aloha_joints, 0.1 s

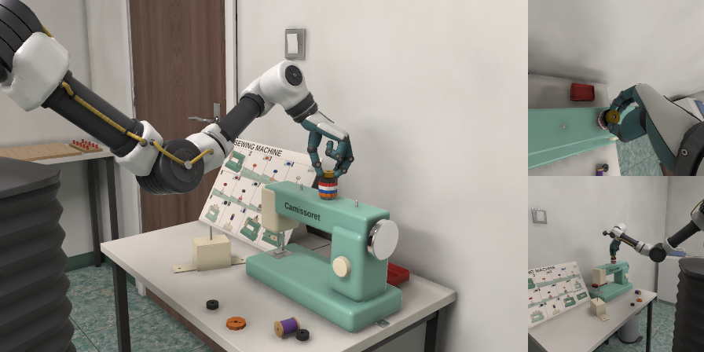R joints 42 18 76 -12 -91 42, 579 -451 298, 0 0 -100, 59 -81 0, 21, tips 13 29 124, 24 65 125, 5 65 125, -10 43 56, -22 42 51. Torso joints 400. Base. Camera -429 -879 559, 84 49 -24, 51 -86 1
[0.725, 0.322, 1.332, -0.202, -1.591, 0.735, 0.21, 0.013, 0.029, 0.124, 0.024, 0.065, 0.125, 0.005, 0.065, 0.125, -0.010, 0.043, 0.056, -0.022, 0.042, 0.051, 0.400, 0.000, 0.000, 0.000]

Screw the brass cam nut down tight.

[0.726, 0.323, 1.330, -0.203, -1.594, 0.737, 0.22, 0.013, 0.027, 0.124, 0.024, 0.067, 0.125, 0.006, 0.067, 0.125, -0.010, 0.044, 0.056, -0.021, 0.041, 0.051, 0.400, 0.000, 0.000, 0.000]
